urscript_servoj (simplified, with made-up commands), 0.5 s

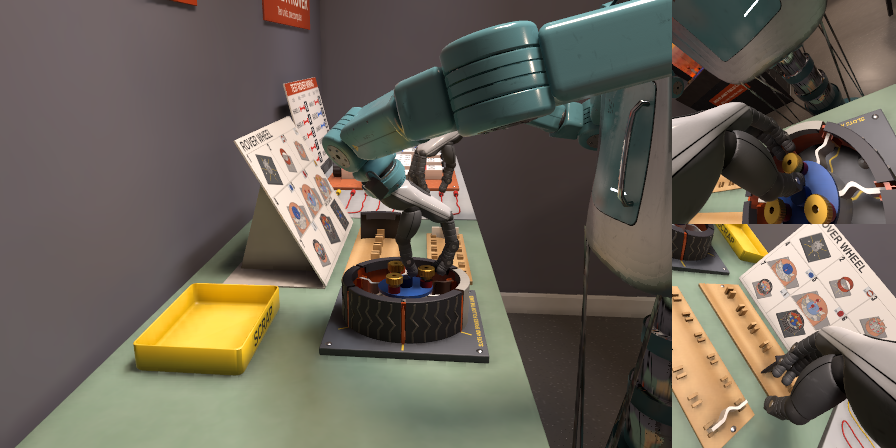R joints -12 47 19 125 57 -72 -5, 381 -375 108, 0 0 -100, 94 34 0, 24, tips 15 27 124, 24 66 125, 6 66 125. L joints 84 16 -101 74 121 -79 -104, 403 51 82, -1 -1 -100, 90 43 -1, 27, tips 15 -26 124, 24 -68 125, 7 -68 125. Torso joints 340. Base. Camera 421 888 387, 13 -95 -27, -99 -13 -2
right: servoj([-0.2098, 0.8277, 0.3321, 2.1767, 0.9913, -1.2534, -0.0907])
right: rq_move(191)
right: set_thumb([0.015, 0.027, 0.124])
right: set_index([0.024, 0.066, 0.125])
right: set_middle([0.006, 0.066, 0.125])
left: servoj([1.4624, 0.2861, -1.7636, 1.2861, 2.1068, -1.3853, -1.8210])
left: rq_move(182)
left: set_thumb([0.015, -0.026, 0.124])
left: set_index([0.024, -0.068, 0.125])
left: set_middle([0.007, -0.068, 0.125])
set_torso([0.340])
set_base([0.000, 0.000, 0.0000])

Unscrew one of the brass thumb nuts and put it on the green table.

right: servoj([-0.2099, 0.8268, 0.3307, 2.1756, 0.9906, -1.2517, -0.0917])
left: servoj([1.5100, -0.0167, -1.8800, 1.1280, 1.8801, -1.7858, -2.6032])
left: rq_move(183)
left: set_index([0.024, -0.067, 0.125])
